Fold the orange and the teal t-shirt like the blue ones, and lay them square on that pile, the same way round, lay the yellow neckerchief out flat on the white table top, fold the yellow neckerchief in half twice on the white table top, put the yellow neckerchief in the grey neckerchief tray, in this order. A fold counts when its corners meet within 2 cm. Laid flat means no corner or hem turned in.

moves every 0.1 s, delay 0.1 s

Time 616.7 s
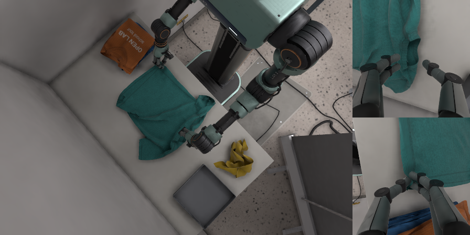C584 R484822354496592460430469436000t500491646i512503648m488503646e541730422 L517815258476596511565524428046t500533646i512469647m488469647e590739301

L496505504503500503500i500505500m500505500
L494507505504500504500t500494500i500505500m500505500
L493509506506500505500t500497499i500502500m500502500
L494511506506500506500t500487496i500509498m500509498
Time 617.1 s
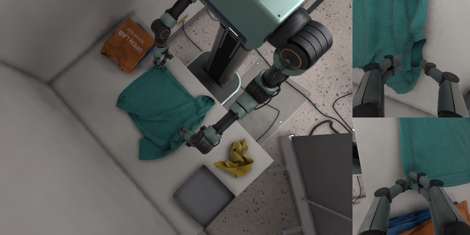C584 R484822354496592460430469436000t500491646i512503648m488503646e541730422 L514817260472595516564531430033t500525646i512475647m488475647e589739301

L496512504506500506500t500496499i500503499m500503499
L498513502505500505500t500489497i500509498m500509498
L500514501t500505502i500498501m500498501
L501514501m500498501
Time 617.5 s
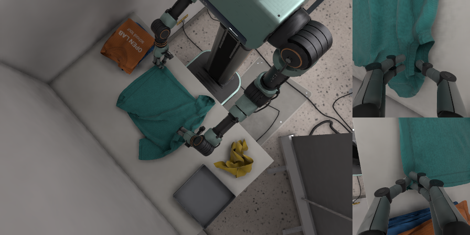C584 R484822354496592460430469436000t500491646i512503648m488503646e541730422 L512822261465591523561541432018t500517643i512481645m488481645e587739297

L501511501
L501508500t500503501
hold
hold
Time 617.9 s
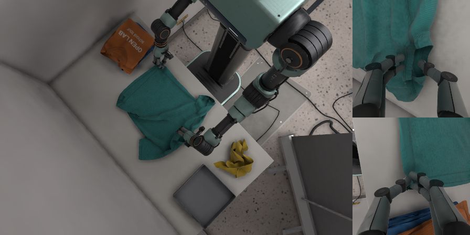C584 R484822354496592460430469436000t500491646i512503648m488503646e541730422 L512825262465591523561541432027t500523645i512478646m488479646e586738296

hold
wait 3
L500502501t500495500i500505500m500504500
hold
L499503502t500495500m500504500
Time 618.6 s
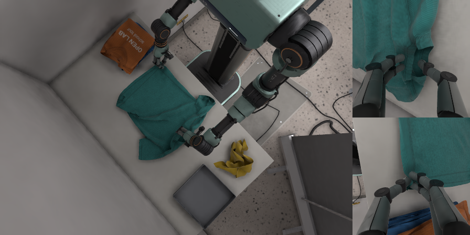C584 R484822354496592460430469436000t500491646i512503648m488503646e541730422 L512825262465591523561541432024t500521645i512480646m488480646e586738296

Lt500495500i500505500m500504500
L499503502t500495500i500505500m500504500
Lt500495500m500504500
L499502502t500495500i500505500m500504500
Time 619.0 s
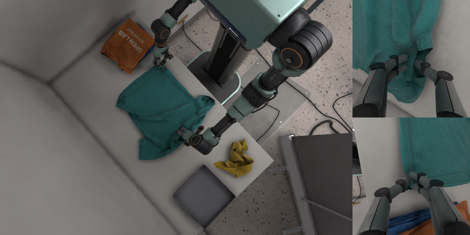C584 R484822354496592460430469436000t500491646i512503648m488503646e541730422 L511826263465591523561541432013t500515645i512485647m488484646e585738297

L499502502t500495500i500505500m500504500
L499503502t500495500i500505500m500504500
Lt500495500i500505500m500505500
Lt500495500i500505500m500505500
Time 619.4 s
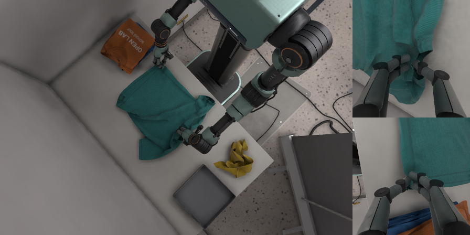C584 R484822354496592460430469436000t500491646i512503648m488503646e541730422 L510827263465591523561541432003t500509646i512490647m488489646e584738297

L501501500t500495500i500505500m500505500
Lt500495500i500505500m500505500
Lt500495500i500506500m500505500
L501502500i500507499m500506499
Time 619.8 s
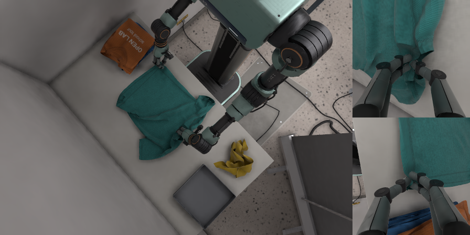C584 R484822354496592460430469436000t500491646i512503648m488503646e541730422 L510827263465591523561541432000t500506647i512493648m488492648e584738297

Lt500498499m500507499
Lt500490495i500509496m500507497
Lt500479488i500517491m500515492
Lt500469481i500524486m500523487
Lt500468479i500526485m500525486
Li500524486
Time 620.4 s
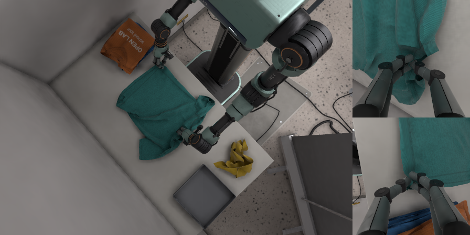C584 R484822354496592460430469436000t500491646i512503648m488503646e541730422 L510827264465591523561541432000t500503646i512497647m488494647e584738297

Lt500473481
Lm500523487
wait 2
L502500499
L502498499
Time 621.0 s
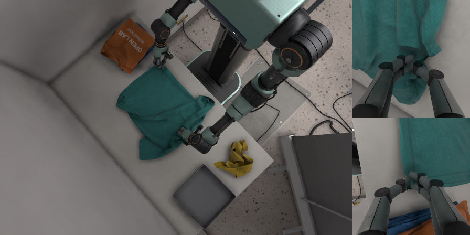C584 R484822354496592460430469436000t500491646i512503648m488503646e541730422 L510827263465591523561541432000t500501645i512498647m488495647e584738297

L503494497
L504491496
L505490496
L505490496
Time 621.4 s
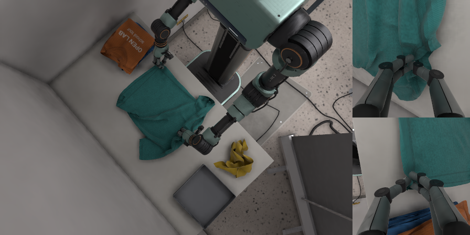C584 R484822354496592460430469436000t500491646i512503648m488503646e541730422 L511823262465591523561541432000t500500645i512498647m488495647e585739297

L504492496t500474482
L503495497
L502499499
hold
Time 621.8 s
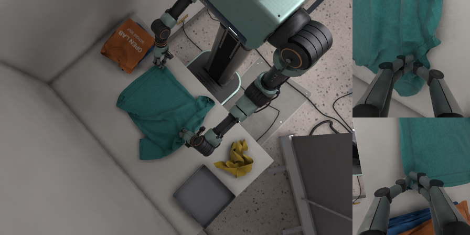C584 R484822354496592460430469436000t500491646i512503648m488503646e541730422 L512820261465591523561541432000t500500645i512498647m488496647e588739297

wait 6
L502500498
L504499496
L507497493
L510497490
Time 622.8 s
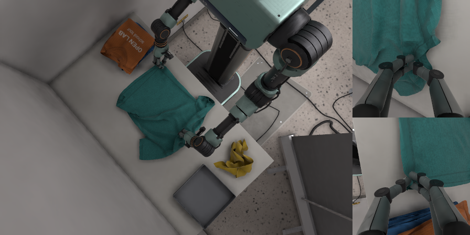C584 R484822354496592460430469436000t500491646i512503648m488503646e541730422 L512820260465591523561541432000t500500645i512498647m488496647e588739297

L512498488
L512500487
L512502487
L511504488
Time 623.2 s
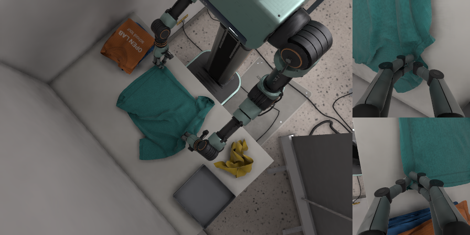C584 R484822354496592460430469436000t500491646i512503648m488503646e541730422 L516818256465591523561541432000t500500645i512498647m488496647e591738294

L511506488
L510508489
L508507492
L505505495
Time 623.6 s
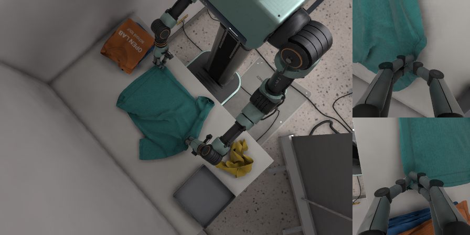C584 R484822354496592460430469436000t500491646i512503648m488503646e541730422 L520820251465591523561541432000t500500645i512498647m488496647e592737290

hold
L502502499
hold
hold
L501502500
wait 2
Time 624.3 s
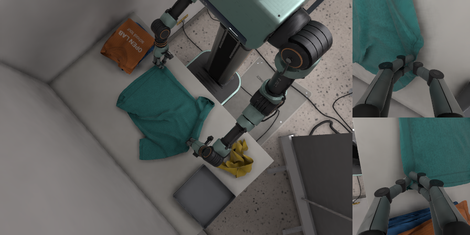C584 R484822354496592460430469436000t500491646i512503648m488503646e541730422 L521821250465591523561541432000t500500645i512498647m488496647e592737289

hold
L502502499
L503502497
L505503495
L507505494
L507507494
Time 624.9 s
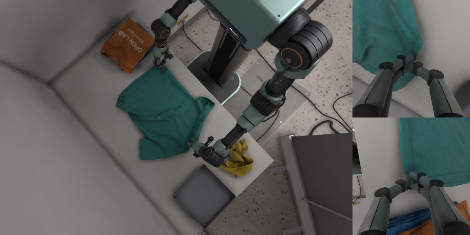C584 R484822354496592460430469436000t500492646i512503648m488503646e541730422 L522822249465591523561541432000t500500645i512498647m488496647e593737288

L506508494
L505510496
L506511498
L504509499
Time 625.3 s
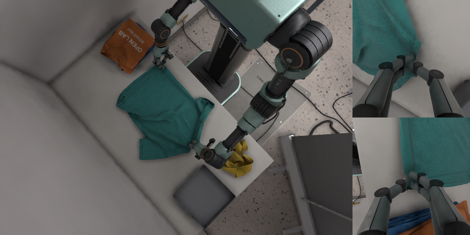C584 R484822354496592460430469436000t500492646i512503648m488503646e541730422 L524824247465591523561541432000t500500645i512498647m488496647e592736286

L503506499
hold
hold
hold
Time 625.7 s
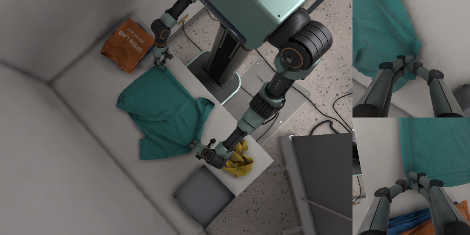C584 R484822354496592460430469436000t500492646i512503648m488503646e541730422 L525826247465591523561541432000t500500645i512498647m488496647e591736286

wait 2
Lt500478485i500519489m500519489
L502502499t500496495i500503496m500504496
L503502497t500517500i500486499m500486499
L504501496t500520501i500479500m500480500
L504501497t500525502i500475501m500477501
L503502497t500518501i500483501m500486501
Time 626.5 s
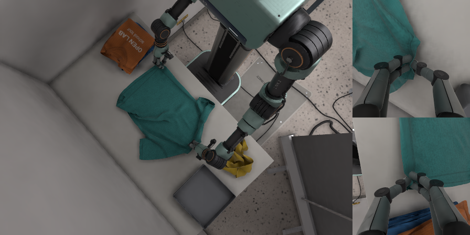C584 R484822354496592460430469436000t500492646i512503648m488503646e541730422 L526826246465591523561541432006t500511644i512489645m488487645e592736285

L503502498t500510500i500493500m500495500
L504502498t500509501i500499500
L504501498501499500500t500507502m500501500
L503498498501498499500t500507502
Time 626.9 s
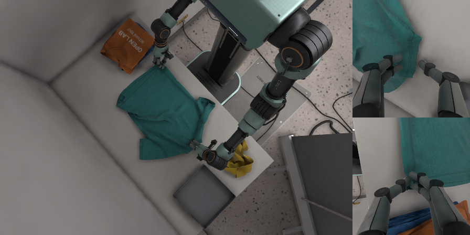C584 R484822354496592460430469436000t500492646i512503648m488503646e541730422 L526826245465591523561541432033t500524644i512474646m488474646e592735285

L504491498502495499500t500506502i500501500
L504485499502492499500
L504483500503488498500t500498500
L503486502504486497500t500496499
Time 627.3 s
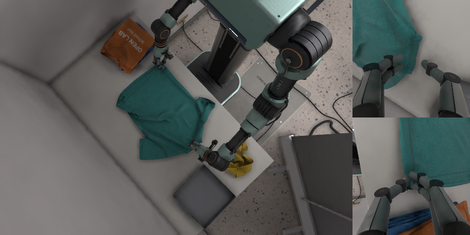C584 R484822354497592460430469436000t500492646i512503648m488503646e541730422 L527822245464591522567541438039t500530646i512475646m488475646e596736285

L502493502503490498500
Lt500498500
Lt500499500
L501501499
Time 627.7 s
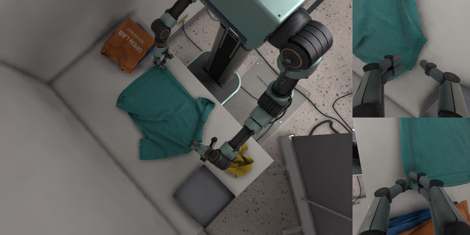C584 R484822354496592460430469436000t500492646i512503648m488503646e541730422 L528818245464591520576541449035t500527645i512475646m488475646e599736287

hold
L501501500500499500500
L501499504502494499500
L500497509503487498500
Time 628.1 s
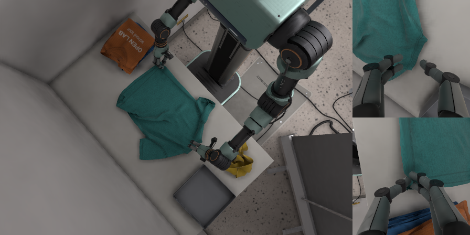C584 R484822354496592460430469436000t500492646i512503648m488503646e541730422 L528818245464591520576541449035t500526645i512475646m488475646e599736287

L500496515504483497500
L500496518505483497500
L499496520505483497500
L499496521505483497500
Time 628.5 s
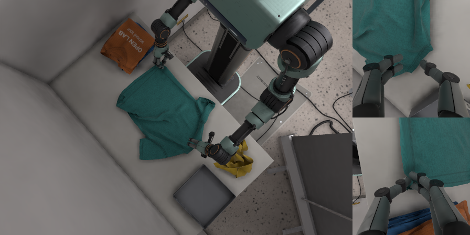C584 R484822354496592460430469436000t500492646i512503648m488503646e541730422 L527816251464591518586540468035t500526645i512475646m488475646e602737292

L499497523505482497500
L499498523504483497500
L499499523504483497500
L499500521505483497500
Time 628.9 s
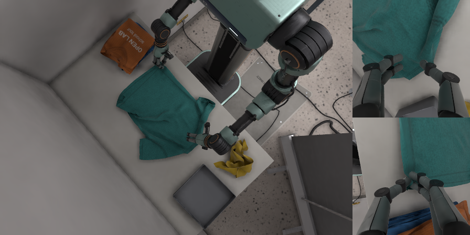C584 R484822354496592460430469436000t500492646i512503648m488503646e541730422 L526814260464592514593537493035t500526645i512475646m488475646e605738301

L499501519505483497500
L500502518505483497500
L500502516504483497500
L501503517504483497500
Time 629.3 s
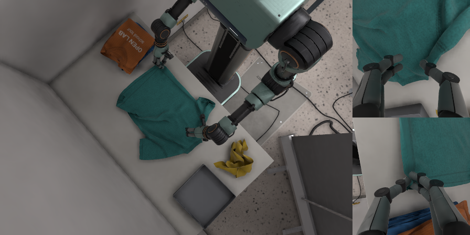C584 R484822354496592460430469436000t500492646i512503648m488503646e541730422 L525813268465593512593533518035t500526645i512475646m488475646e605739310

L500504517504483497500
L500505517505483497500
L500505517505483497500
L501506517505483496500
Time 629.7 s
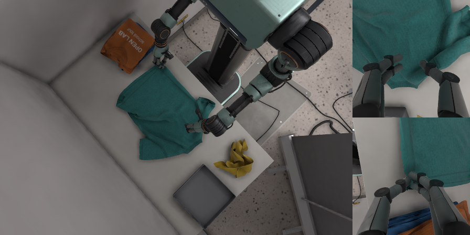C584 R484822354496592460430469436000t500491646i512503648m488503646e541730422 L525814275467594509586527543035t500526645i512475646m488475646e604739318

L501507516504483497500
L500507514504483497500
L501507512504483497500
L502508510505483497500
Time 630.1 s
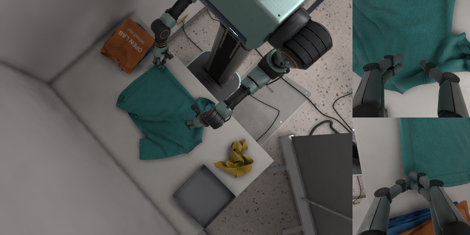C584 R484822354496592460430469436000t500491646i512503648m488503646e541730422 L525817281469595507574519564035t500526645i512475646m488475646e601738325

L504510508505483497500
L505513506504484497500
L505517504503488498500
L505519502502492498500
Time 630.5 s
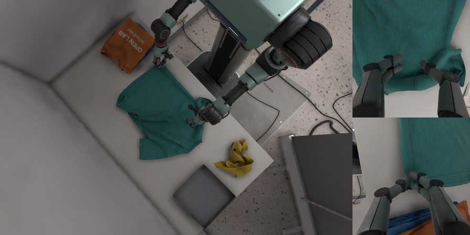C584 R484822354496592460430469436000t500491646i512503648m488503646e541730422 L525820285472596506557511581035t500526645i512475646m488475646e600737329

L505515499501495499500
L504510498501497500500
L505505497500499500500
L506503497500500499500
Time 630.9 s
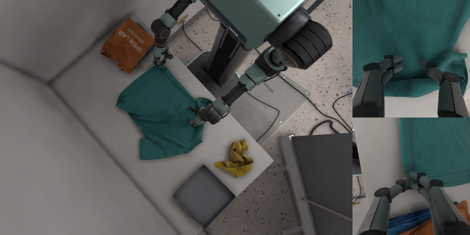C584 R484822354496592460430469436000t500491646i512503648m488503646e541730422 L527826285473596506550509586035t500526645i512475646m488475646e599738327

L510502496499500498500
L513501494499500497500
L515501493499500496500
L515502492499500496500
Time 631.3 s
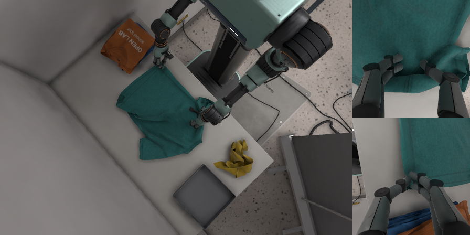C584 R484822354496592460430469436000t500491646i512503648m488503646e541730422 L530826284476597505550508586035t500526645i512475646m488475646e601738326

L515502492499499497500
L515502492499499497500
L514502493499500497500
L514502493499500497500
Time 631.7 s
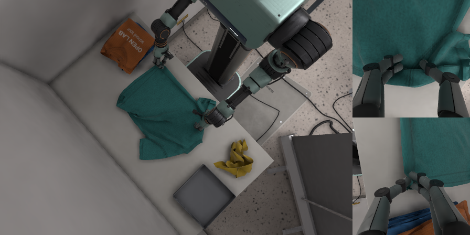C584 R484822354496592460430469436000t500491646i512503648m488503646e541730422 L536827280481598503549507587035t500526645i512475646m488475646e603738324

L515501492499500496500
L515501492499500496500
L515502492499500496500
L515502493498500497500
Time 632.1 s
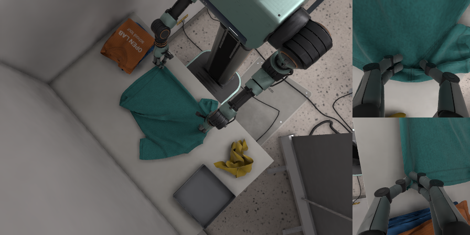C584 R484822354496592460429469436000t500492646i512503648m488503646e541730422 L541827278486599502550505587035t500527645i512475646m488475646e606738323

L512502494499500498500
Rt500518491i500484492m500489495 L508502496499500498500t500499500
Rt500521489i500482491m500486493
Rt500524487i500480489m500484492 L503501499
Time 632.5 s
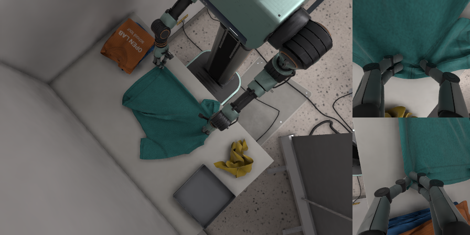C584 R484822354497592460429469436000t500492646i512503648m488503646e541730422 L545827275489599501549505587035t500527645i512475646m488475646e608737321

Rt500526484i500478487m500482490 L502501499t500498500
Rt500528482i500476486m500481489
Rt500529481i500475485m500480488
hold
L501500500t500493498i500504499m500504499
L500497501t500489496i500508498m500508498
L499493503t500486496i500510498m500510498
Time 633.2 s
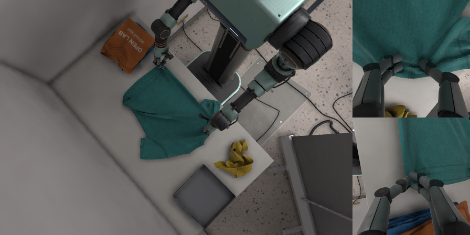C584 R484822354497592460429469436000t500492646i512503647m488503646e541731422 L546827275490599500549505587034t500526646i512475646m488475646e608737322

L498490506t500502501i500498501m500498501
L499487510500499502500t500507503
L501488511501498503500t500510503
L503494508t500506502
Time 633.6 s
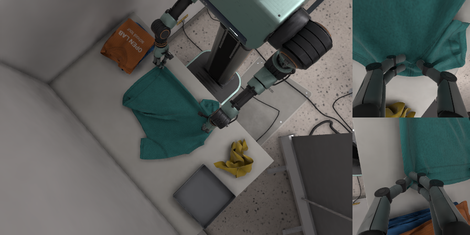C584 R484822354497592460429469436000t500492646i512503647m488503646e541731422 L544822278489599500549505587026t500522645i512479646m488479646e608737325

Rt500526484i500477487m500483490 L502499502t500503500m500499500
Rt500520489i500482491m500487494
Rt500515493i500487494m500492496 L501501499
Lt500499499
